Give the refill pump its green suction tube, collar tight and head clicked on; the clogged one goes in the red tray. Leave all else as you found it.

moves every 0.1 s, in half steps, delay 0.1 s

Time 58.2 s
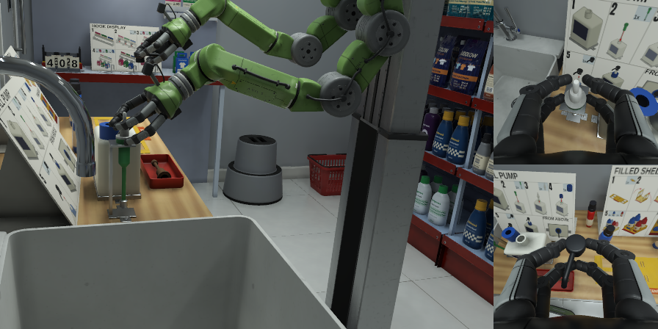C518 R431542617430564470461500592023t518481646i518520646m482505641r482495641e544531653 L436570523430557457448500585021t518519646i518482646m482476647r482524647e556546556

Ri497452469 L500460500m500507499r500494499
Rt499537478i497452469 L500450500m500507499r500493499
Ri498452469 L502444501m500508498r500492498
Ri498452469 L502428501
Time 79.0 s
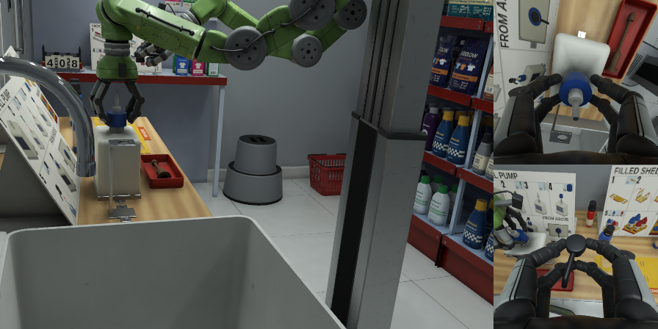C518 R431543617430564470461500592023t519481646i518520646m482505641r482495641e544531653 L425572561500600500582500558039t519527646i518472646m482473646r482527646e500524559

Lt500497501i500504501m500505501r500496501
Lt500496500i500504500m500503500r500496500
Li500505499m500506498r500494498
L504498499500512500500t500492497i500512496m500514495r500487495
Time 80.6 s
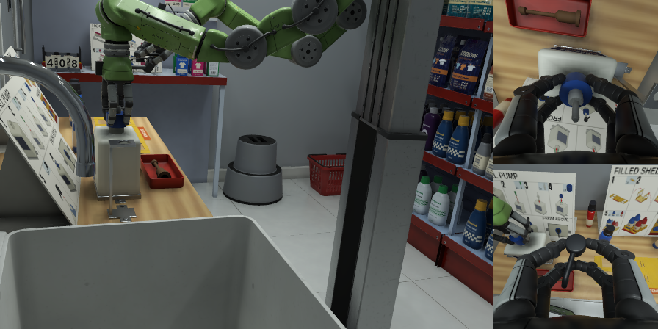C518 R431543617430564470461500592023t519481646i518520646m482505641r482495641e545531653 L424572561500600500523500403029t519522646i518477646m482478646r482522646e501523559

L504498499499614502500r500484494
L504498499499614502500m500518494r500482494
L504498499498614499500
L504498499498614499500
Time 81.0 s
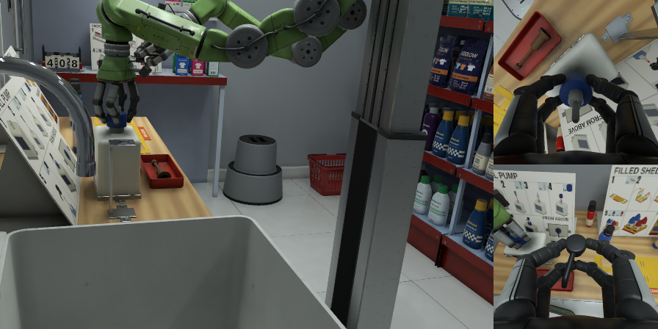C518 R431543617430564470461500592023t519481646i518520646m482505641r482495641e545531653 L425572561500600500443500418029t519522646i518477646m482478646r482522646e501522559

L504498499500614500500
L503498497500614500500m500517494r500483494
L503498497500614500500t499490497i500516495
L502498499500614500500
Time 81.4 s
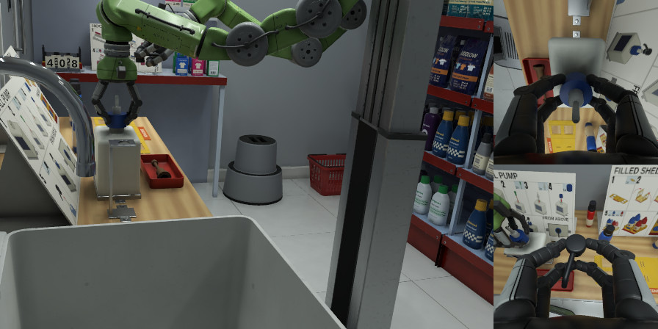C518 R431543617430564470461500592023t519481646i518520646m482505641r482495641e545531653 L425573561500600500401500488029t519522646i518477646m482479646r482522646e501521559

L502498499500614500500
L502498499500614500500i500515495m500516495r500484495
L502498499500614500500
L502498499500614500500t500491497
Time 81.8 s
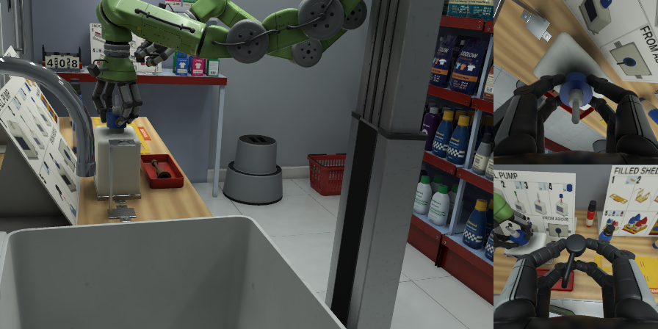C518 R431543617430564470461500592023t519481646i518520646m482505641r482495641e544531653 L425573561500600500424500565029t519522646i518477646m482478646r482522646e501519559

L502498499500614500500
L502498499500614500500
L502498499500612500500i500514495m500515495r500485495
L502498499500596500500t500496499i500507498m500507498r500493498
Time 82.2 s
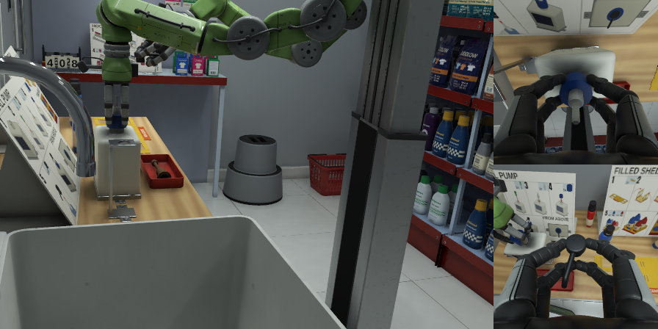C518 R431542617430564470461500592023t519481646i518520646m482505641r482495641e544531653 L425573561500600500498500600029t519522646i518477646m482479646r482523646e502517559

L502498499502572501500t500501500i500500501m500499500r500500501
L502498499502540501500i500499500r500501500
Lt500501500i500499500m500498500r500501500
L502498501500488500500t500502500i500498499m500498500r500501499
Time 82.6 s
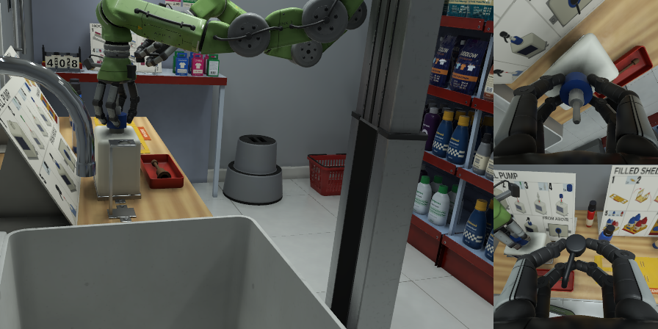C518 R431542617430564470461500592023t519481646i518520646m482505641r482495641e544531653 L425573561500600500541500591032t519524646i518476647m482477647r482525647e502516558

L504498501500468500500t500503500i500497500m500497500r500503500
Ri501452469 L504498501500438500500t499507500i500494500m500493500r500506500
Ri501452469 L504500499500410500500t499505500
Ri501452469 L502498499500392500500
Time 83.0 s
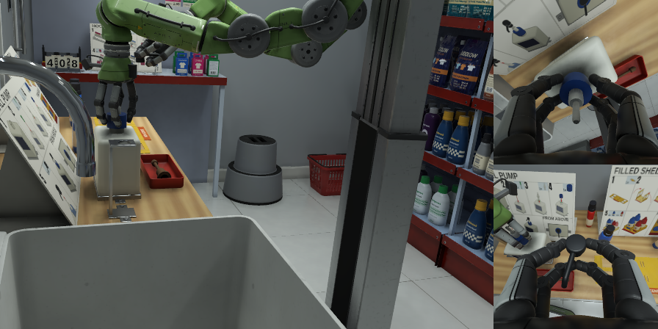C518 R431543617430564470461500592023t519481646i518520646m482505641r482495641e544531653 L425573561500600501509499600042t519530646i518472646m482472647r482529647e502518559

Ri501452469 L502498499498388499500
Ri501452469 L502498501500386500500
Ri501452469 L502498501500386500500
Ri501452469 L502498499500388500500
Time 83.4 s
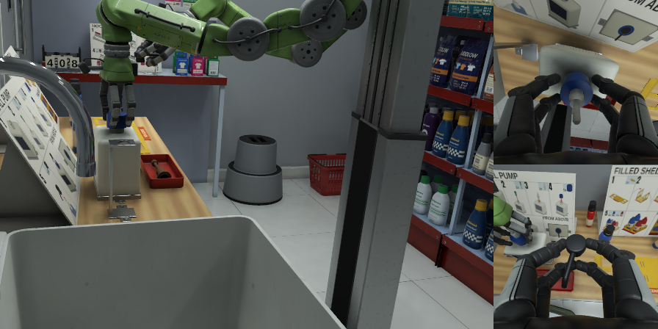C518 R431542617430564470461500592023t519481646i518520646m482505641r482495641e544531653 L425573561500600500433500574045t518531646i518469646m482469647r482531647e501519558

Ri501452469 L502498501500388500500
Ri501452469 L502498501500386500500
Ri501452469 L504498501500386500500
Ri501452469 L504500499500386500500
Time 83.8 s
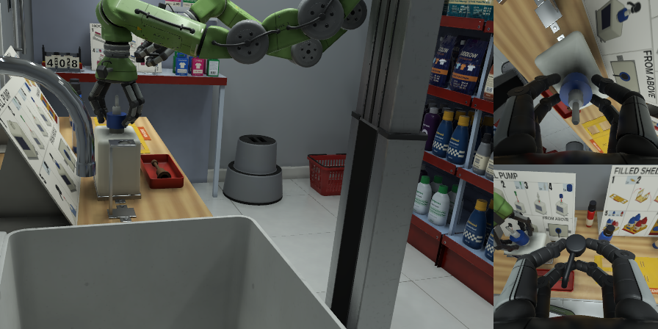C518 R431542617430564470461500592023t519481646i518520646m482505641r482495641e544531653 L425573561500600500400500500045t518531646i518469646m482469647r482531647e501521559

Ri501452469 L502500499500388500500
Ri501452469 L502498499500388500500
Ri501452469 L502498501500386500500
Ri501452469 L502498501500386500500
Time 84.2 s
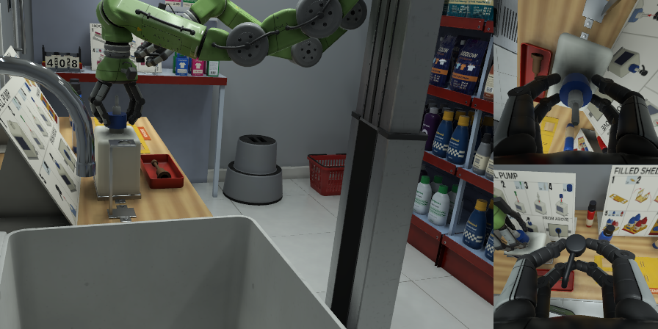C518 R431542617430564470461500592023t519481646i518520646m482505641r482495641e544531653 L425573561500600500433500426045t518531646i518469646m482469647r482531647e501522559

Ri501452469 L502498501500388500500
Ri501452469 L504498501500388500500
Ri501452469 L504498499500386500500
Ri501452469 L502498499500386500500
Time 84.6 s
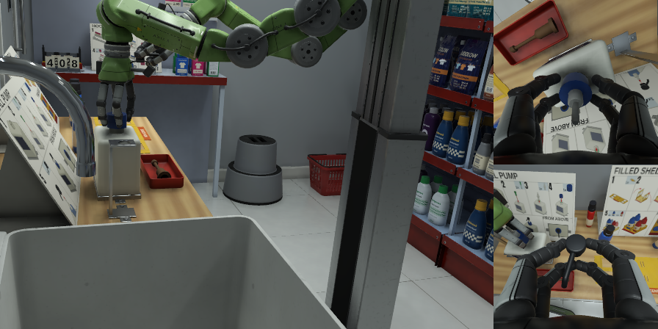C518 R431542617430564470461500592023t519481646i518520646m482505641r482495641e544531653 L425573561500600500510500400045t518531646i518469646m482469647r482531647e501523559

Ri501452469 L502498499500386500500
Ri501452469 L502498501500388500500
Ri501452469 L502500499502388501500
Ri502452469 L502498499502386501500
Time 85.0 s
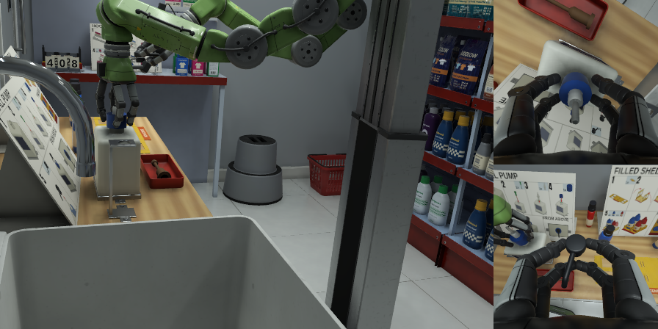C518 R431542617430564470461500592023t519481646i518520646m482505641r482495641e544531653 L425573561500600500580500440045t518531646i518469646m482469647r482531647e501523559

Ri502452469 L502498499500386500500
Ri502452469 L502496501500388500500
Ri502452469 L504498501500388500500m500501500r500499500
Ri502452469 L504498499500404500500t500494500i500506500m500506500r500494500
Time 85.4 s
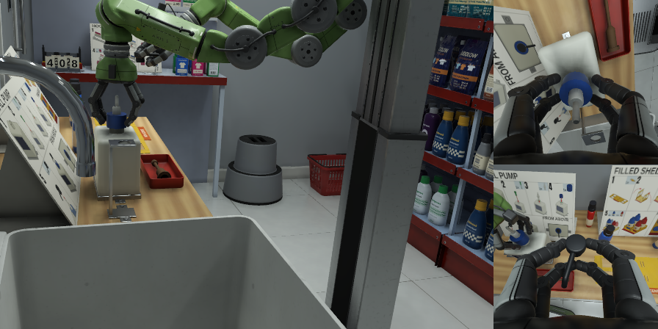C518 R431542617430564470461500592023t519481646i518520646m482505641r482495641e544531653 L425573561500600500598500519045t518531646i518469646m482469647r482531647e501524559

Ri502452469 L502498499500430500500t500490500i500510500m500510500r500490500
Ri502452469 L502498501499458502500t500490498i500514497m500515496r500486496
Ri502452469 Lt500499500i500501500m500502500r500498500
Ri502452469 Lt500495498i500507498m500507498r500492498
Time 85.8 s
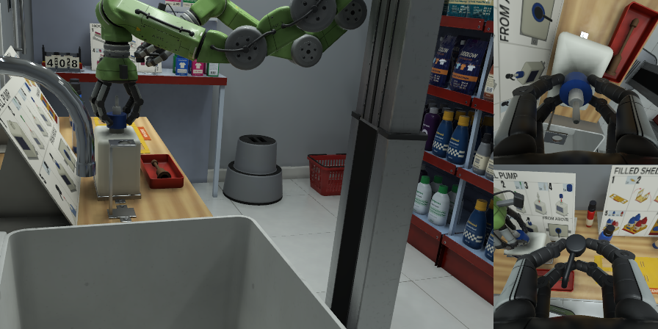C518 R431543617430564470461500592023t519481646i518520646m482505641r482495641e544531653 L425573561500600500580500560031t518524646i518476646m482477646r482523646e501524559

Ri502452469 L502498499500500500500t500481493i500526490m500526490r500474490
Ri502452469 Lt500469486i500542478m500542477r500458477
Ri502452469 Lt500467484i500545474m500544474r500455474
Ri502452469 L502496501500512500500t500470485i500542476m500541476r500458476
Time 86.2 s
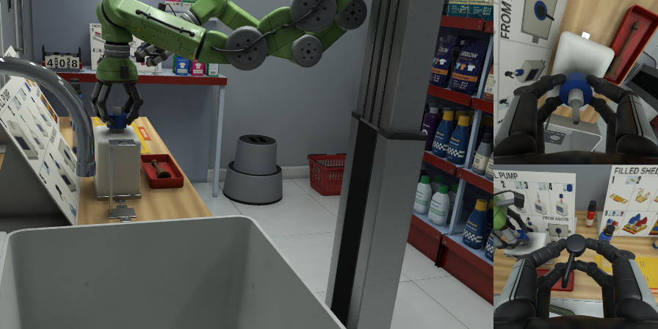C518 R431542617430564470461500592023t519481646i518520646m482505641r482495641e544531653 L425573561500600500580500561028t519522646i518478646m482480646r482521646e501524559

Ri502452469 L502496501500532500500t499473488i500539480m500537480r500462480
Ri502452469 L502498501500562500500t498475489i500536482m500534482r500465482
Ri502452469 L504498501500592500500t498477490i500534484m500532484r500467484
Ri502452469 L504498501500610500500t498478491i500533485m500530485r500469485
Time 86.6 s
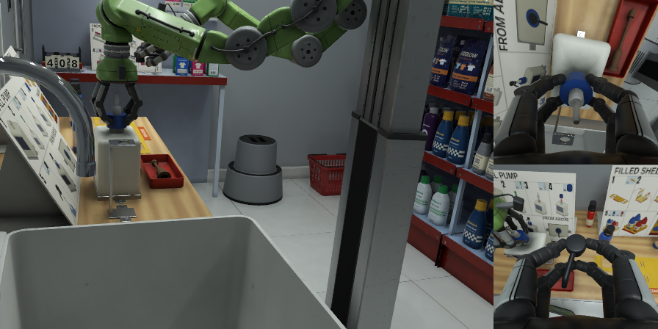C518 R431542617430564470461500592023t519481646i518520646m482505641r482495641e544531653 L425573560500600500595500532028t520521645i518477646m482480646r482520646e501524559

Ri502452469 L504498501500616500500t499479491i500532486m500529486r500470486
Ri502452469 L504498501500618500500t499479492i500531487m500529487r500471487
Ri502452469 L504498501500620500500t499480492m500528487
Ri502452469 L506498502500618500500
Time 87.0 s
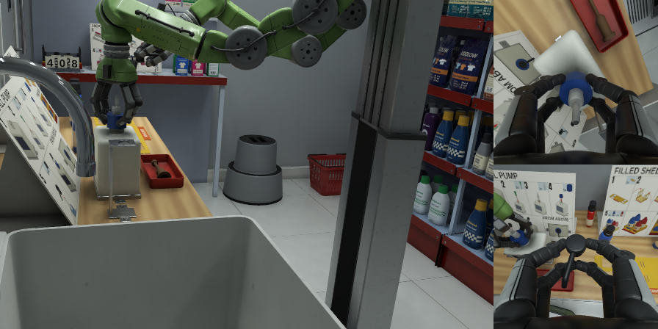C518 R430543617430564470461500592023t519481646i518520646m482505641r482495641e545531653 L424573561500600500586500449028t520521646i518477646m482480646r482521646e501523559

Ri502452469 L506498502498616499500i501530487r501472488
Ri502452469 L506498502498618499500t498481492i501530487m501527488r501473488
Ri502452469 L506498500500618500500i501529487m501527488r501473488
Ri502452469 L506498500500618500500i501529487m501527488r501473488
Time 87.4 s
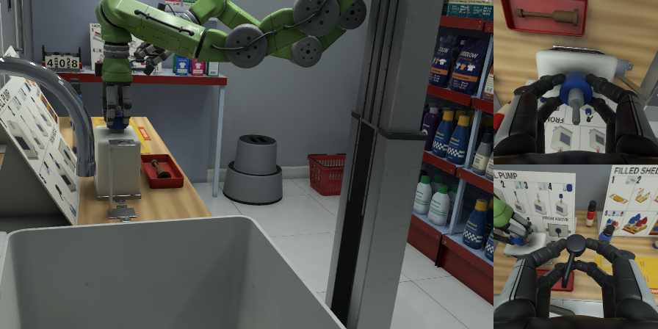C518 R430543617430564470461500592023t519481646i518520646m482505641r482495641e545531653 L424573561500600500517500401028t520522646i518477646m482480646r482521646e501522559

Ri502452469 L506498500500618500500
Ri502452469 L505498497500618500500
Ri502452469 L505498497500616500500
Ri502452469 L505498497499616502500
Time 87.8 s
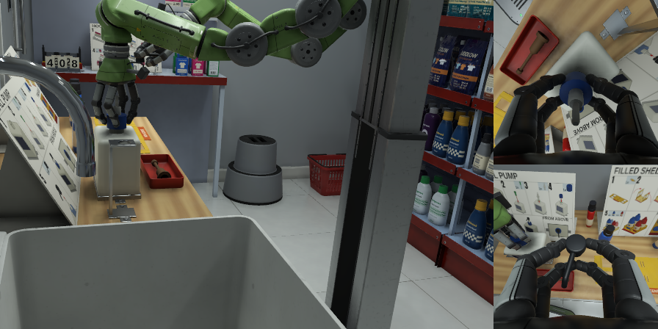C518 R431543617430564470461500592023t519481646i518520646m482505641r482495641e545531653 L424573561500600501436501423028t519522646i518477646m482480646r482521646e501521559

Ri502452469 L505498497499618502500t499481493i501530487m501527488r501473488
Ri502452469 L505498497500618500500
Ri502452469 L503498497498618499500i501530487m501526488r501473488
Ri502452469 L503498497499610502500i501529487m501526488r501473488
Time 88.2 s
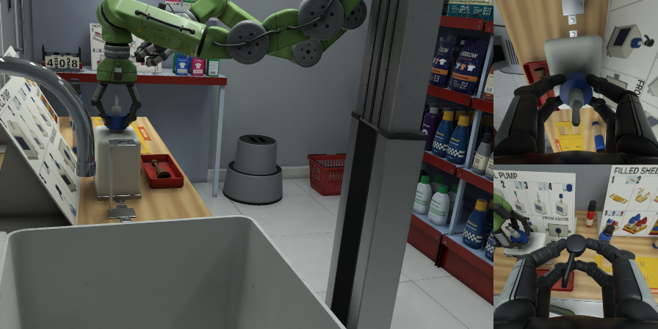C518 R431543617430564470461500592023t519481646i518520646m482505641r482495641e545531653 L425573561500600500400500499028t519522646i518477646m482480646r482521646e501520559

Ri502452469 L503498497499600502500i501529487m501526488r501473488
Ri502452469 L503498497500584500500i501529488m501526489r501473489
Ri502452469 L501498496500566500500i501529488m502526489r502473489
Ri502452469 L501498496500556500500i502529488m502526489r502473489
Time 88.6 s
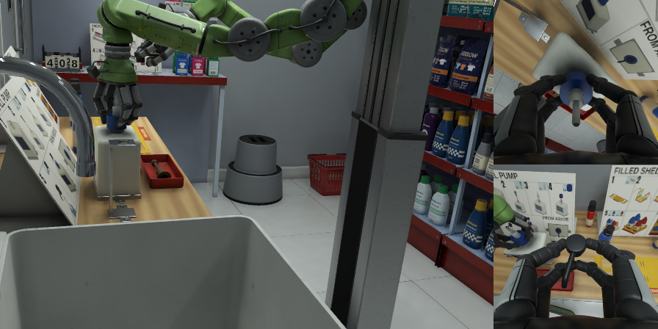C518 R431542617430564470461500592023t519481646i518520646m482505641r482495641e544531653 L425574561500600500422500562028t520522646i518477646m482480646r482521646e502518559

Ri502452469 L501498498500554500500i502528488m502526489r502474489
Ri502452469 L501498498500554500500t498481493i502528488m502525489r502474489
Ri502452469 L501498498500554500500t498482493i502528488m502525489r502474489
Ri502452469 L501498498500554500500i502528488m502525489r502474489
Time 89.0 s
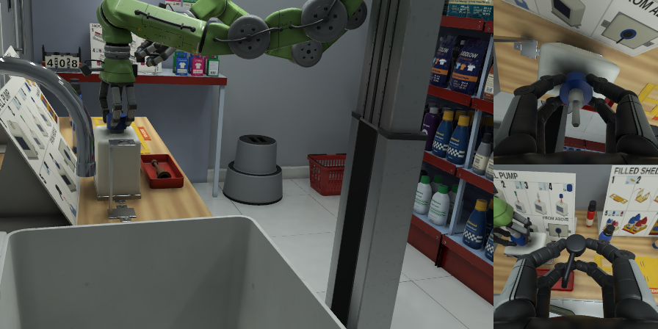C518 R431542617430564470461500592023t519481646i518520646m482505641r482495641e544531653 L425574561500600500452500588028t519522646i518477646m482480646r482521646e502517559

Ri502452469 L501498498499554502500i502528488m502525489r502474489
Ri502452469 L501498498499554502500i502528488m502525489r502474489
Ri502452469 L502498499500556500500i502528488m502524490r502474489
Ri502452469 L500498500500548500500i502528488m502523490r502474489
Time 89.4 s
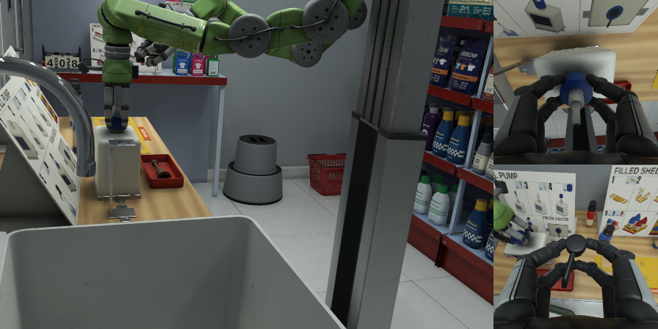C518 R431542617430564470461500592023t519481646i518520646m482505641r482495641e544531653 L425574561500600500489500599027t520521646i518478646m482481646r482521646e502516559

Ri502452469 L502498501500488500500i502527488m502522490r502475489
Ri502452469 Lt497484494i502527489m502522491r502474489
Ri502452469 Li502525489m502523490r502475489
Ri502452469 Li502525489m502524490r502475489
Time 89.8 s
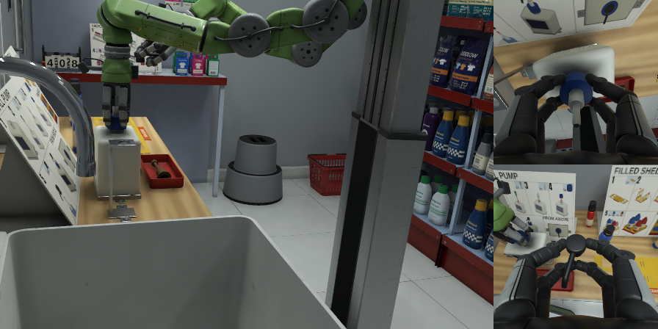C518 R431543617430564470461500592023t519481646i518520646m482505641r482495641e544531653 L425574561500600500489500599026t520521646i518479646m482480646r482521646e502517559

Ri502452469 Li503526489m503524490r503475489
Ri502452469 Lt499488496i502518494m502517494r502482494
Ri502452469 Lt499497499i501506499m501505499r501495499
Ri502452469 Lt500501500i500499500m500499500r500501500
Ri502452469 Lt500501500i500499500m500499500r500501500
Ri502452469 Lt500502500i500498500m500498500r500502500
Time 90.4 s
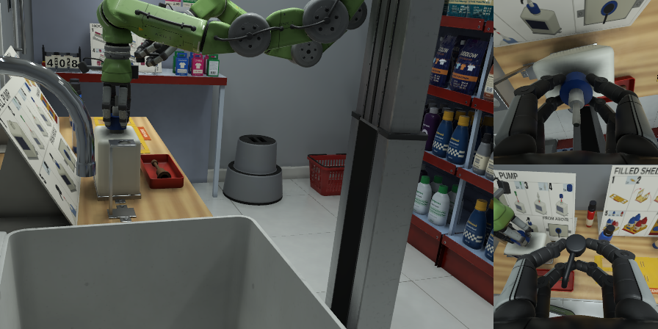C518 R431542617430564470461500592023t519481646i518520646m482505641r482495641e544531653 L425574561500600500489500599030t520523646i518476646m482478646r482523646e502516559

Ri502452469 L502500499t500502500i500498500m500498500r500502500
Ri502452469 Lt499506500i500494500m500493500r500506500
Ri502452469 Lt498512500i500489500m500487500r500512500
Ri502452469 Lt498509500i500491500m500490500r500512500
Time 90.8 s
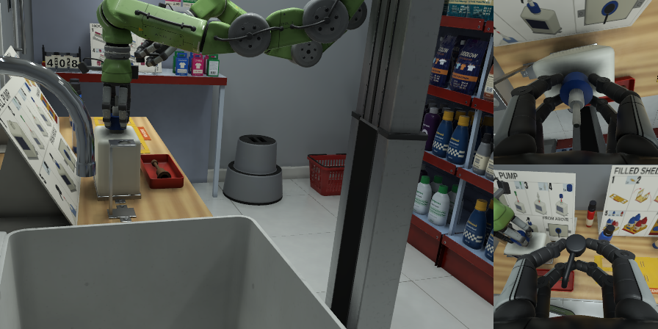C518 R431543617430564470461500592023t519481646i518520646m482505641r482495641e544531653 L425574561500600500489500599043t519530646i518470646m482472646r482529647e502517559

Ri502452469 Li500496500r500506500
Ri502452469 L504494501r500501500
Ri502452469 L504476501
Ri502452469 L502456501
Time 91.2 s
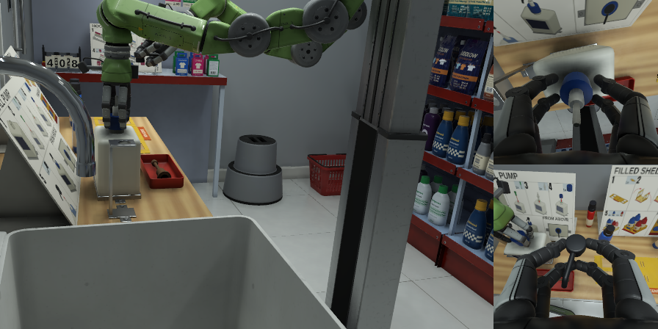C518 R431543617430564470461500592023t519481646i518520646m482505641r482495641e544531653 L425572561500600500489500599052t518534646i518466646m482466646r482535647e502516559

Ri502452469 L502434499
Ri502452469 L507422496499500502500
Ri502452469 L515426486497496511500
R504498495i502452469 L526440470494492521500
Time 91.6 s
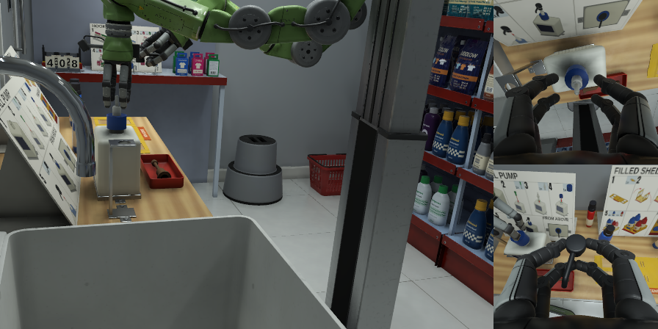C518 R430543617430564470461500592023t519481646i518520646m482505641r482495641e544531653 L426557560496600499488501599052t518534646i518466646m482466646r482534647e504512558

R503500478499498502500i502452469 L540452450489486536500
R501502454499496502500i503452469 L553456435485480548500
R499506427499492504500i503452469 L561458424483478556500
R497508405498490506500i503452469 L561458422483478557500
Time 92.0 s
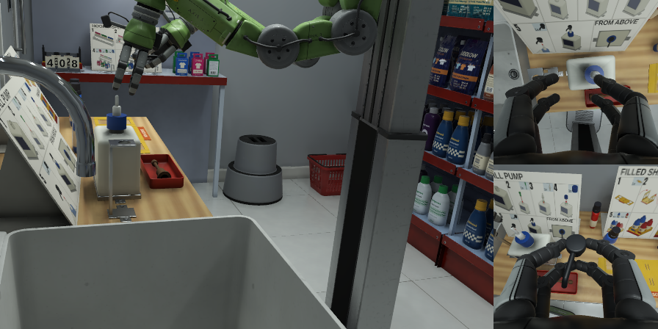C518 R430543608430563467458500591023t519481646i518520646m482505641r482495641e542531652 L435547547464593487474503597052t518535646i518466646m482466646r482534647e525526556

R496510396496490505500i503452469 L559460424483476557500
R495510394497488503500i503452469 L553462430484478554500
R495510394497488503500i503452469 L541470448488484540500
R494510396496488505500i503452469 L529480465491488529500
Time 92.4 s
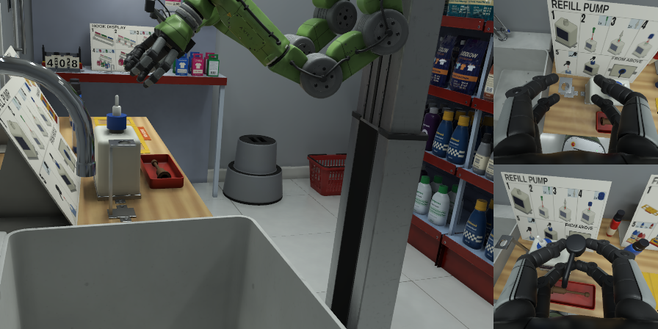C518 R429546585431561461451500587023t519481646i518520646m482505641r482495641e535532647 L445539532437572472460501592052t518535646i518466646m482466646r482534647e547538555

R495508398496488505500i503452469 L516490482
R497510405496490505500i503452469
R499518429497492503500i503452469
R501526454i503452469
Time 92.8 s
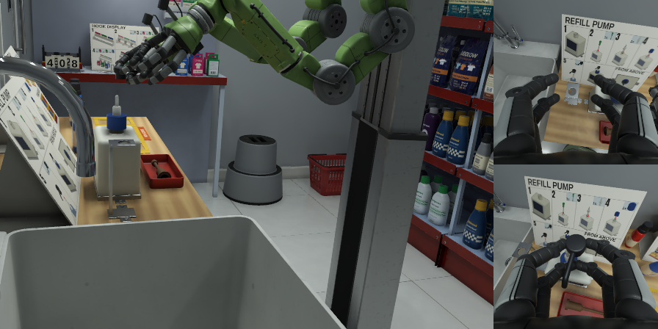C518 R428549566432558455445500584023t519481646i518520646m482505641r482495641e529532640 L446538530433567468457500590052t518535646i518466646m482466646r482534647e551539556

R502530480499496502500i503452469
R503530497499498502500i503452469
R503520503i503452469
Ri503452469
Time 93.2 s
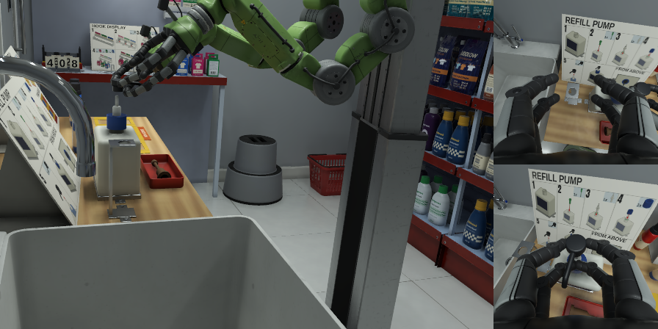C518 R428555563432558454444500583023t519481646i518520646m482505641r482495641e529534639 L446538530433567468457500590052t518535646i518466646m482466646r482534647e551539556

Ri503452469
Ri503452469
Ri503452469
Ri503452469
Ri503452469 L501498502
R501498502i503452469 L501498504
Ri503452469
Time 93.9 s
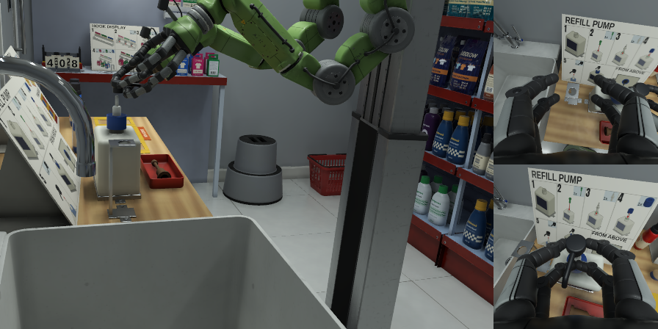C518 R428555563432558454444500583023t519481646i518520646m482505641r482495641e529534639 L446538530433567468457500590052t518535646i518466646m482466646r482534647e551539556

Ri503452469
Ri503452469
Ri503452469e498512499 Le494512500
R502504501i503452469
